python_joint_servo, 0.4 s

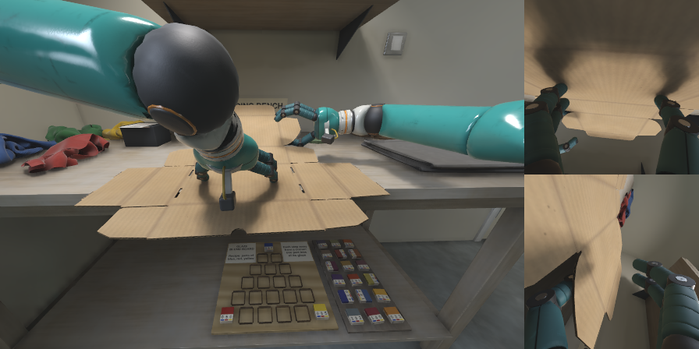R joints 74 35 -23 47 126 -63 -111, 702 -80 886, 27 95 -13, -37 23 90, 61, tips 0 -41 145, 12 37 146, -12 37 146. L joints 98 43 -88 123 23 -90 19, 521 32 822, 76 -5 -64, 3 100 -5, 124, tips 0 71 146, 12 -69 146, -12 -70 146. Torso joints 401. Base. Camera 190 -4 964, 92 -3 -39, -4 -100 0
right.servo_j([1.290, 0.611, -0.409, 0.817, 2.203, -1.101, -1.941])
right.gripper.move(0.061)
right.move_thumb(0.000, -0.041, 0.145)
right.move_index(0.012, 0.037, 0.146)
right.move_middle(-0.012, 0.037, 0.146)
left.servo_j([1.704, 0.750, -1.539, 2.145, 0.397, -1.563, 0.334])
left.gripper.move(0.124)
left.move_thumb(0.000, 0.071, 0.146)
left.move_index(0.012, -0.069, 0.146)
left.move_middle(-0.012, -0.070, 0.146)
torso.move(0.401)
base.move(0.000, 0.000, 0.000)

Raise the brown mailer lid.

right.servo_j([1.293, 0.666, -0.369, 0.916, 2.183, -1.354, -2.235])
right.gripper.move(0.045)
right.move_thumb(0.000, -0.035, 0.145)
right.move_index(0.012, 0.038, 0.146)
right.move_middle(-0.012, 0.038, 0.146)
left.servo_j([1.689, 0.757, -1.544, 2.141, 0.390, -1.540, 0.342])
left.gripper.move(0.123)
left.move_index(0.012, -0.070, 0.146)
